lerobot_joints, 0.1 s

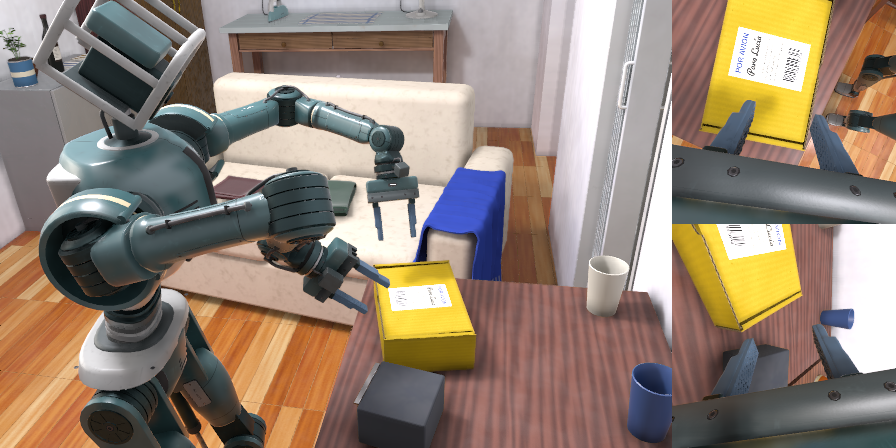R joints 108 9 -125 126 -142 81 39, 436 -19 190, 79 5 -62, 61 4 79, 60. L joints 91 58 -97 97 110 -64 -53, 492 210 193, 8 -47 -88, -100 -7 -5, 60. Torso joints 467. Base. Camera 445 -971 841, -6 88 -46, 100 4 -5
{"right_j1.pos": 108.2, "right_j2.pos": 8.9, "right_j3.pos": -124.5, "right_j4.pos": 126.0, "right_j5.pos": -142.0, "right_j6.pos": 81.3, "right_j7.pos": 38.8, "right_grip.pos": 54, "left_j1.pos": 90.6, "left_j2.pos": 57.6, "left_j3.pos": -96.6, "left_j4.pos": 96.9, "left_j5.pos": 109.9, "left_j6.pos": -63.5, "left_j7.pos": -53.4, "left_grip.pos": 55, "t1.pos": 466.9, "forward.pos": 0.0, "left.pos": 0.0, "turn_left.pos": 0.0}

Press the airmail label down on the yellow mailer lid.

{"right_j1.pos": 108.3, "right_j2.pos": 9.0, "right_j3.pos": -124.5, "right_j4.pos": 126.1, "right_j5.pos": -141.9, "right_j6.pos": 81.2, "right_j7.pos": 38.7, "right_grip.pos": 54, "left_j1.pos": 91.4, "left_j2.pos": 58.2, "left_j3.pos": -96.7, "left_j4.pos": 96.9, "left_j5.pos": 110.6, "left_j6.pos": -64.4, "left_j7.pos": -53.9, "left_grip.pos": 55, "t1.pos": 466.2, "forward.pos": 0.0, "left.pos": 0.2, "turn_left.pos": 0.0}
